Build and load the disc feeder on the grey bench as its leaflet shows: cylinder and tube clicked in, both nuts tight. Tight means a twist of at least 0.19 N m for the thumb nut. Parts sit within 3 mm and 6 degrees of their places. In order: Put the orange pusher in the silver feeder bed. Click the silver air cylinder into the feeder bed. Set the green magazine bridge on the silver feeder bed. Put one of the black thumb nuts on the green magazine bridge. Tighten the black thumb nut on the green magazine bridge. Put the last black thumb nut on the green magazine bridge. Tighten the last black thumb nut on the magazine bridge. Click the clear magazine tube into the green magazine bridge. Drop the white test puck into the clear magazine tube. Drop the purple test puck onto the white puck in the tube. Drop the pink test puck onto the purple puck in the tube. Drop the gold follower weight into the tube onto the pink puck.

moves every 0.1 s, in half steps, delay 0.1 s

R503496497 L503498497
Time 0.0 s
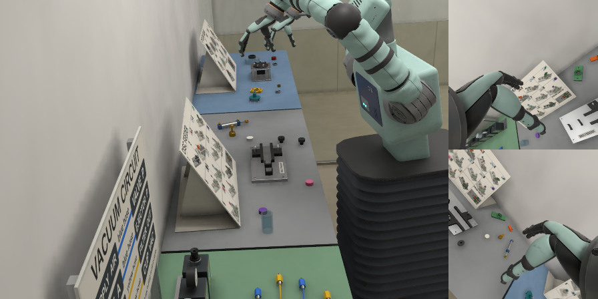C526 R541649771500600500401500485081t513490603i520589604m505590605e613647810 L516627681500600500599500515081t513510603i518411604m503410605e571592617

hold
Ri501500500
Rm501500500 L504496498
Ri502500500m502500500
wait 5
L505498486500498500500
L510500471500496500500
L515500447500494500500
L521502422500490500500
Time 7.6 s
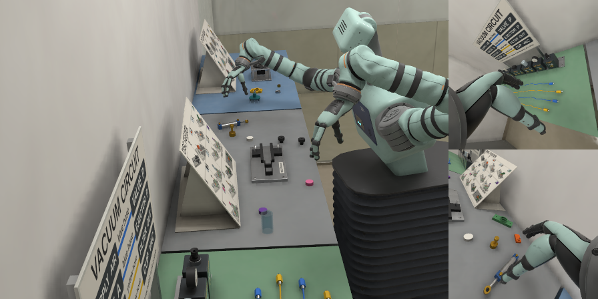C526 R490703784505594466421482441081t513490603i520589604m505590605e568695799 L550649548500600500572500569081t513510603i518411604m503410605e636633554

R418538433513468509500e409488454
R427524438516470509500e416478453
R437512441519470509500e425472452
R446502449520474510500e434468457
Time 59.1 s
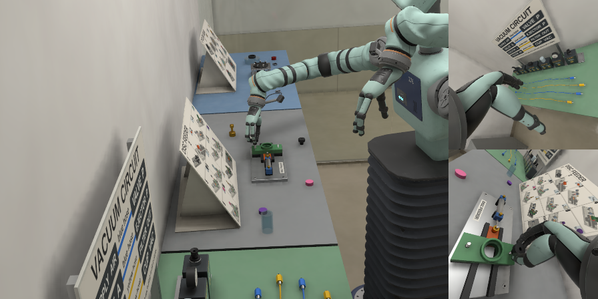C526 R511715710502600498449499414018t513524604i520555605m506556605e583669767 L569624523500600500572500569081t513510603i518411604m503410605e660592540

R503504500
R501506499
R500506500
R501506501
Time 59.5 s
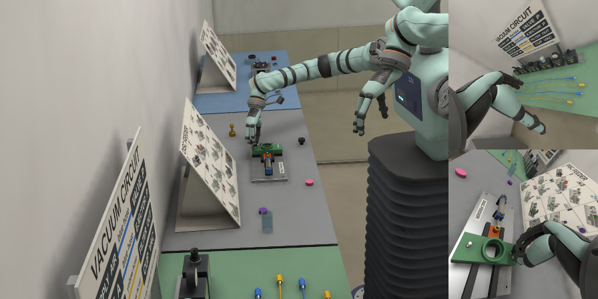C526 R511717710503600497449499414018t513524604i520555605m506556605e583670767 L569624523500600500572500569081t513510603i518411604m503410605e660592540

R503506500i499494499
R503504500
R501500501
hold
hold
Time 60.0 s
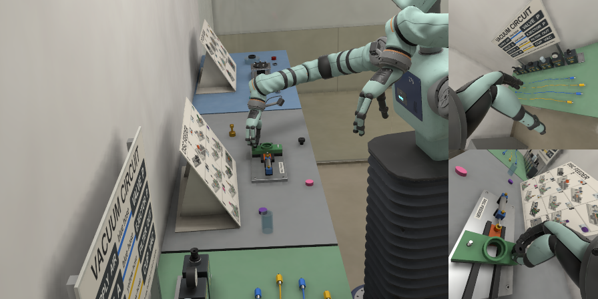C526 R511718710503600497449499414018t513524604i520555606m506556605e583670767 L569624523500600500572500569081t513510603i518411604m503410605e660592540

R501500501500522500500
R501500501501546499500
R501500501501566499500
R503500503501584499500e515498510
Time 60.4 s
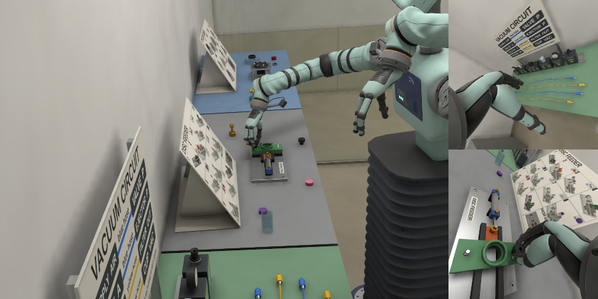C526 R511718710503600497431500428018t513524604i520555606m506555605e585669768 L569624523500600500572500569081t513510603i518411604m503410605e660592540

R504500501500594500500
R503500500499598501500
R503500500500596503500
R501500501501588501500t502507498i499496498m500496499
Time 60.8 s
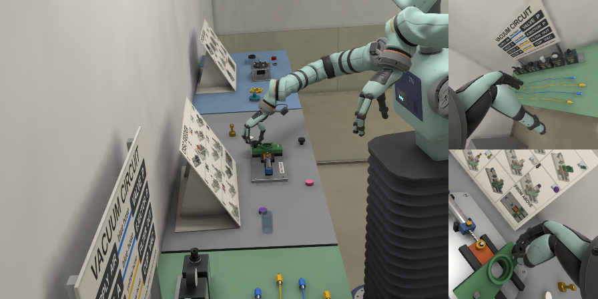C526 R511718710501600496400501498018t513525604i520555606m506556605e585673767 L569624523500600500572500569081t513510603i518411604m503410605e660592540

R501498501501568501500t501502500i500499500m500499500
R501498501501546501500t499500500i500501500m500501500
R501498501501524501500t499499500i500501500m500502500
Rt500499500i500502500m500502500
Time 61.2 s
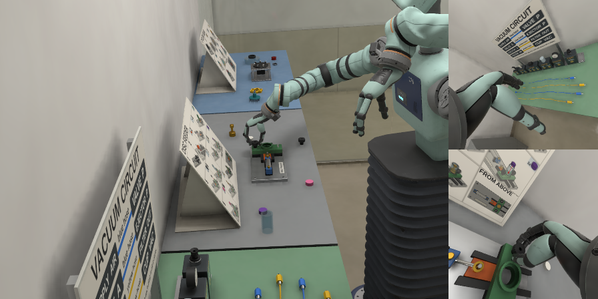C526 R511718710498600496406500535021t512523604i521556606m506557605e582677761 L569624523500600500572500569081t513510603i518411604m503410605e660592540

Rt500498500i500503500m500503500
R501498501t500494500i500508500m500506500
Rt500491500i499509500m500508500
Rm500506500
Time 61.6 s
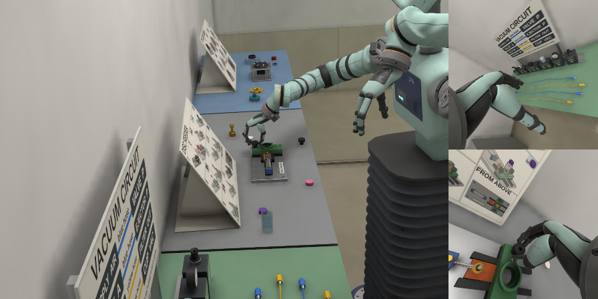C526 R511718710498600497406500535030t512519604i521561606m506561605e581678761 L569624523500600500572500569081t513510603i518411604m503410605e660592540

hold
R499494499500498500500
R494492498500492500500
R487492497501488499500
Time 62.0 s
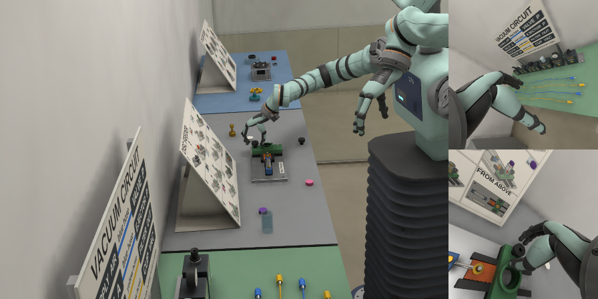C526 R510718709499600497405500532040t512513604i520566606m506566605e581677761 L569624523500600500572500569081t513510603i518411604m503410605e660592540

R481494494503486500500
R471496496503486500500
R459496507503488500500
R456498517503488500500
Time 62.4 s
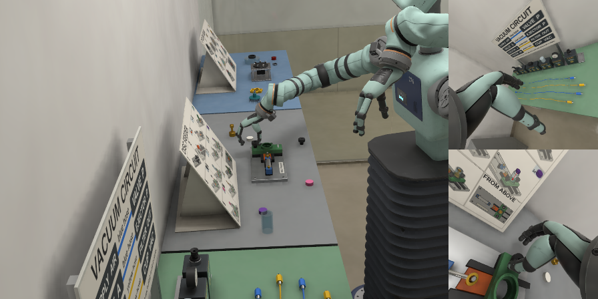C526 R504717709500600499403500523050t515504605i520566606m506566605e578676759 L569624523500600500572500569081t513510603i518411604m503410605e660592540

R463498523503488500500t498511500
R483500525503486500500t493514500
R510500522501486501500t491511500
R532496509499486501500t496503500
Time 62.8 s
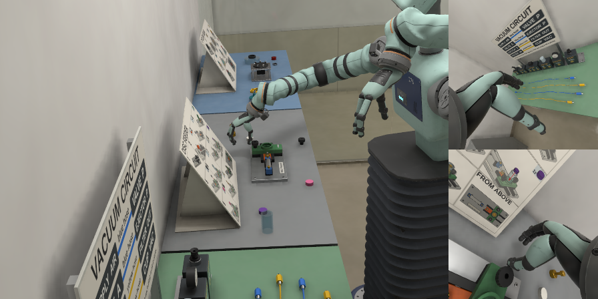C526 R500718713500600501401500513038t513515605i520566606m506566605e578674760 L568624523500600500572500569081t513510603i518411604m503410605e660592540

R545496494499486501500t499498500
R547498483500486500500
R541498475499486499500t504488501
R522498472499488499500t508487501
